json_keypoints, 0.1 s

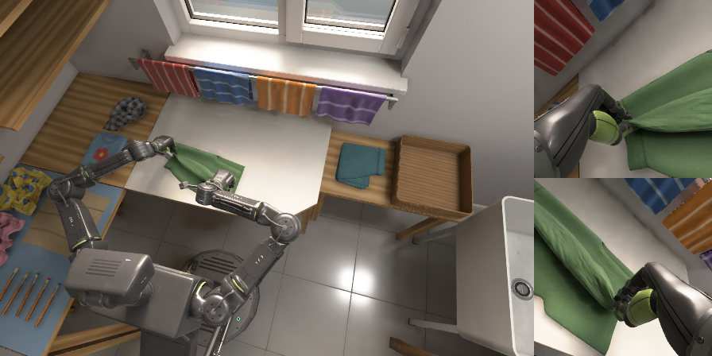R 467 -65 863, 1 0 -100, 100 0 1, 0, tips 17 32 123, 21 46 124, 5 43 123, -12 47 122, -27 49 109. L 574 221 843, 0 1 -100, -100 1 0, 0, tips 17 -35 124, 22 -50 126, 3 -47 125, -12 -47 122, -28 -49 109. Base. Camera 139 -409 1887, 36 16 -92, 25 -97 -7
{"right": {"points": [466.2, -65.4, 983.3, 457.2, -64.8, 863.2, 477.2, -64.9, 863.4], "thumb": [16.6, 32.3, 122.9], "index": [20.8, 45.5, 124.0], "middle": [4.9, 43.5, 123.4], "ring": [-12.4, 47.3, 122.0], "little": [-27.2, 48.7, 109.2]}, "left": {"points": [574.9, 220.4, 962.9, 564.4, 221.3, 842.9, 584.4, 221.2, 842.8], "thumb": [16.6, -34.7, 124.2], "index": [21.8, -50.1, 125.6], "middle": [3.1, -46.9, 125.1], "ring": [-12.4, -46.6, 121.9], "little": [-27.8, -49.3, 109.5]}, "base": [0.0, 0.0, 0.000]}

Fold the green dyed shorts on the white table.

{"right": {"points": [458.1, -64.0, 967.5, 448.9, -63.5, 847.5, 468.9, -63.5, 847.6], "thumb": [21.5, 72.9, 100.8], "index": [17.7, 22.6, 110.3], "middle": [5.0, 34.9, 117.5], "ring": [-12.4, 47.6, 122.0], "little": [-27.1, 49.4, 109.2]}, "left": {"points": [571.0, 220.8, 957.3, 560.4, 221.7, 837.3, 580.4, 221.6, 837.2], "thumb": [22.3, -79.8, 98.0], "index": [17.5, -23.0, 110.7], "middle": [5.1, -34.9, 117.4], "ring": [-12.4, -47.3, 121.9], "little": [-27.8, -49.9, 109.4]}}
